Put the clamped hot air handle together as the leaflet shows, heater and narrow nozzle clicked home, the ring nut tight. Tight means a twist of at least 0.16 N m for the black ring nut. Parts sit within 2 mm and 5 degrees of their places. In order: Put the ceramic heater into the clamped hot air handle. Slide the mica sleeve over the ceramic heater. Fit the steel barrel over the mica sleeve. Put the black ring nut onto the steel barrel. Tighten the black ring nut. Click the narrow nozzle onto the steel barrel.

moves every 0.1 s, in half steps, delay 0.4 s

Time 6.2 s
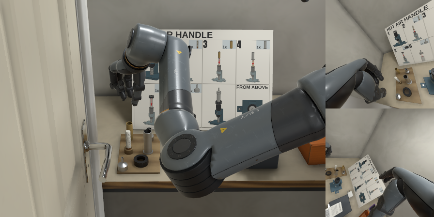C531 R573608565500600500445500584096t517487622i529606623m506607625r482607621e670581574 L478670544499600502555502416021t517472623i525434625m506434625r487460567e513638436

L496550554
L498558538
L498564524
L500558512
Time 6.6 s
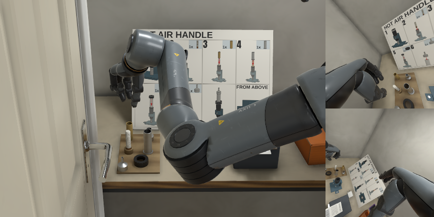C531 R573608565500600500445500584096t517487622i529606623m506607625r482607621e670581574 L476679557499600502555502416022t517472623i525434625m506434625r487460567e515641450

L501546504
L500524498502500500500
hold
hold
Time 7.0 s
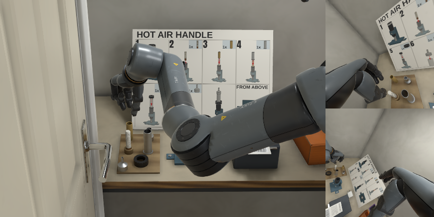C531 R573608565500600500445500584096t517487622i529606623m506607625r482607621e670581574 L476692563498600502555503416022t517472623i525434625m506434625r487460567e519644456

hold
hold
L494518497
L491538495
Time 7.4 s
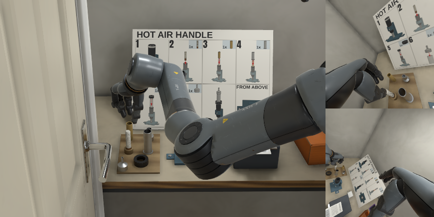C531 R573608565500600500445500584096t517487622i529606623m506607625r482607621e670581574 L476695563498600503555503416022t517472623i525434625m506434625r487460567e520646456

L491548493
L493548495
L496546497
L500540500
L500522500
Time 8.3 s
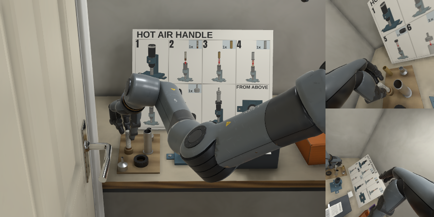C531 R573608565500600500445500584096t517487622i529606623m506607625r482607621e670581574 L474710561498600503555503416022t517472623i525434625m506434625r487460567e523649458

Lt500495500i499506500m500505500
Lt500496500i499506500m500505500
Lt500496500i499506500m500505500
Lt500496500i499506500m500505500
Lt500501500i499506500
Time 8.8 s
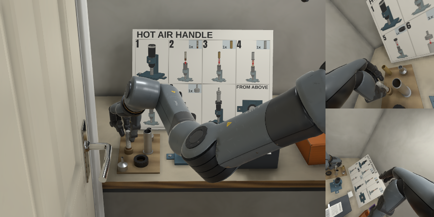C531 R573608565500600500445500584096t517487622i529606623m506607625r482607621e670581574 L474710561498600503555503416015t517469623i525438625m506438625r487460567e523649458

Lt501494498i500503498m500502498r500500499
Lt501487496i500504497m500504497r500500497
Lt502482494i500506497m500506497
L500498500r500500497
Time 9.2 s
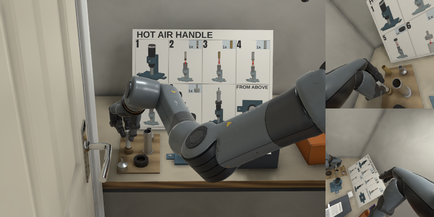C531 R573608565500600500445500584096t517487622i529606623m506607625r482607621e670581574 L474710561498600503555503416007t517467624i524444626m506442625r487460567e523649458

L500484498i499508497m500507497r500500497
L500466498r500500497
L500446498t502486496r500500497
L502430498
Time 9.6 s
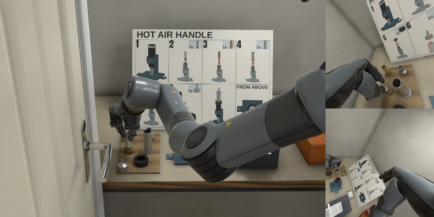C531 R573608565500600500445500584096t517487622i529606623m506607625r482607621e670581574 L474710561498600503555503416004t517464623i524444625m506443624r487460564e523649458

L506416499m500508496r500499497
L514406498e478474483
L533406497500500500500e479476481
L550416493t501487495r500499498
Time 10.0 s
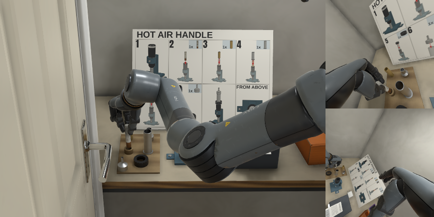C531 R573608565500600500445500584096t517487622i529606623m506607625r482607621e670581574 L474701561498600503555503416004t517464623i524445624m506442625r487460560e520647456

L570436490
L586454491
L596474492500500500500
L600492491
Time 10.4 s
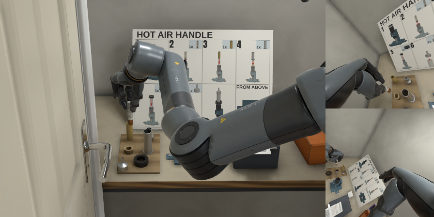C531 R573608565500600500445500584096t517487622i529606623m506607625r482607621e670581574 L479682561498600504555504416004t517464623i524445624m506443624r487459558e516643452

L600500491
L592502491
L572502494
L549502497
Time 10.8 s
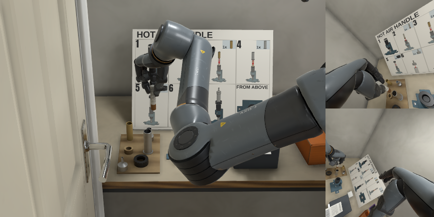C531 R573608565500600500445500584096t517487622i529606623m506607625r482607621e670581574 L498673559497600504555505416004t517464623i524445624m506443624r487458556e518646449

L524500500
hold
L500500500
hold
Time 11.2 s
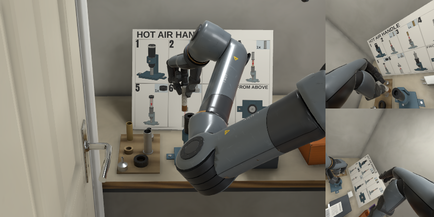C531 R574608565500600500445500584096t517487622i529606623m506607625r482607621e670581574 L515673558497600504555505416004t517464623i524445624m506443624r487458556e521649449

hold
L500500500
L500504500
L500508500
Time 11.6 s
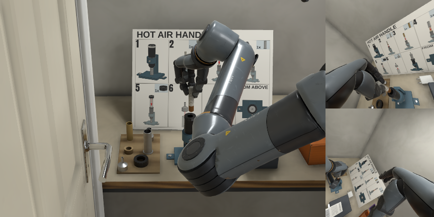C531 R573608565500600500445500584096t517487622i529606623m506607625r482607621e670581574 L517674558498600503555504416004t517464623i524445624m506443624r487458556e521650449

L500512500500500502500
L500512500
L500510500502500502500
L500510500
L500510500
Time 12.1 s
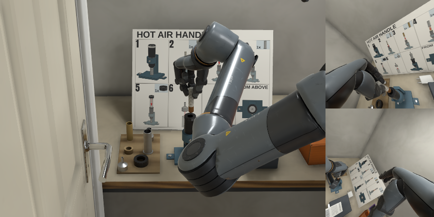C531 R573608565500600500445500584096t517487622i529606623m506607625r482607621e670581574 L517675558497600503555504416004t517464623i524445624m506443624r487458556e521650449

L500512498
L500512498
L500510500
hold
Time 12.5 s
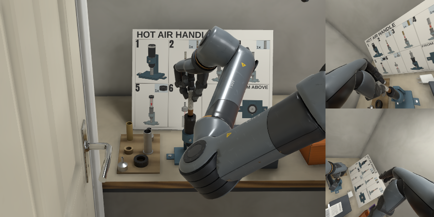C531 R573608565500600500445500584096t517487622i529606623m506607625r482607621e670581574 L517677558496600504554505416004t517464623i524445624m506443624r487458556e522651448

hold
L500500500t500487496r500499500
hold
Lt500483494i499509497m500510496
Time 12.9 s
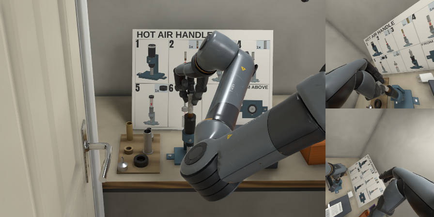C531 R573608565500600500445500584096t517487622i529606623m506607625r482607621e670581574 L517680558496600504554505416004t517464623i524445624m506443624r487458556e522651448

Lt503472487i499514494m500515492r500500501
Lt504467483i499517492m500517490
Lt505467483m500518490
Lm500519490
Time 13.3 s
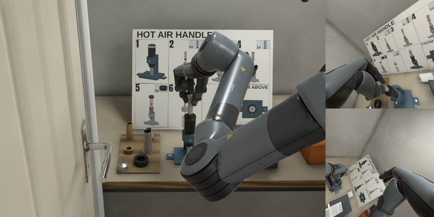C531 R573608565500600500445500584096t517487622i529606623m506607625r482607621e670581574 L517680558496600504554505416004t517464623i524445624m506443624r486457556e522651448

L500504500r500500499e496494499
L500508500
L500508498
L502510498
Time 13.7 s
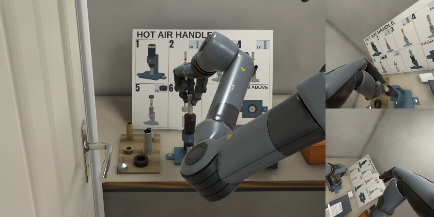C531 R573608565500600500445500584096t517487622i529606623m506607625r482607621e670581574 L517680558496600504554505416002t516463622i524446624m506442625r486457557e522651448

L502512500
L500514500
L500518500
L500522500
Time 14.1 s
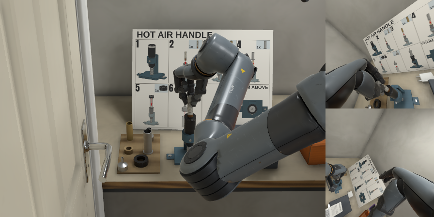C531 R573608565500600500445500584096t517487622i529606623m506607625r482607621e670581574 L517681558496600504555506416002t516462622i524445624m506442625r486457556e522651447

L500526498
L500528498
L498502502500500500500i499518492m500518490
L498502502498500500500
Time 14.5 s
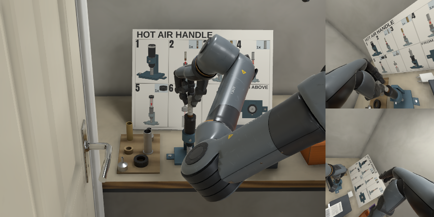C531 R574608565500600500445500584096t517487622i529606623m506607625r482607621e670581574 L517681558495600505554507416002t516462622i524445624m506442625r486457556e522651447

hold
hold
hold
hold
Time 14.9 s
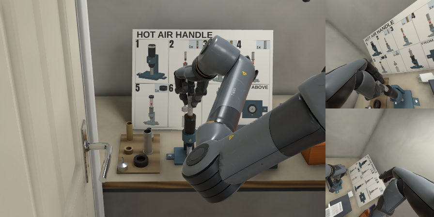C531 R574608565500600500445500584096t517487622i529606623m506607625r482607621e670581574 L517681558495600505554507416002t516463622i524446624m506443624r486457556e522651447

L500504502498500498500
L500504500
L500502500
hold
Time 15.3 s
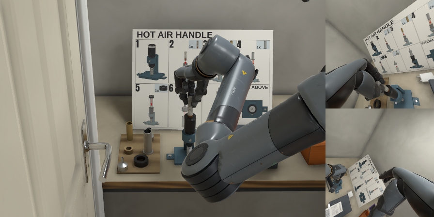C531 R574608565500600500445500584096t517487622i529606623m506607625r482607621e670581574 L517681558495600505554507416002t516463622i524446624m506443624r486457556e522651447

hold
L500500500
hold
L500498500
hold
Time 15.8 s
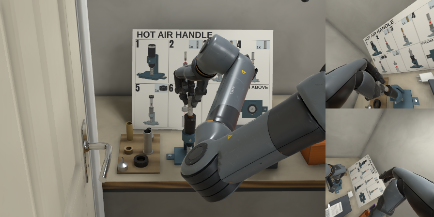C531 R573608565500600500445500584096t517487622i529606623m506607625r482607621e670581574 L517681558496600504555506416002t516463622i524446624m506443624r486457556e522651447

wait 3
L500496500
hold
hold
Lt504476490i499512495m500513494
Lt501493498i500504499m500504499
Lt500501500i500499500m500499500
Lt500501500i500499500m500499500
Lt500501499i500498499m500498499
Lt500501499i500498499m500498499
Lt500505500i501492500m500494500r500501502
Lt500510501i501487500m500491500r500502506
Lt500508501i501490500m500494500r500503507
